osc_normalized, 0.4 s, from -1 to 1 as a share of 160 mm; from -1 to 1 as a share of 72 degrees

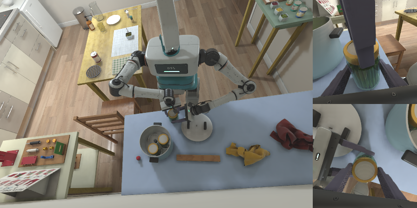R 333 1 125, 0 0 -100, 37 -93 0, 72. L 332 -4 53, 12 -87 -48, -99 -13 0, 77. Base. Camera 784 147 1161, -44 -23 -87, -15 97 -19

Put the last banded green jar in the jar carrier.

[0.000, 0.000, 0.000, 0.000, 0.000, 0.000, 0.03, 0.001, -0.004, 0.000, 0.000, 0.000, 0.000, -0.69, 0.000, 0.000, 0.000]
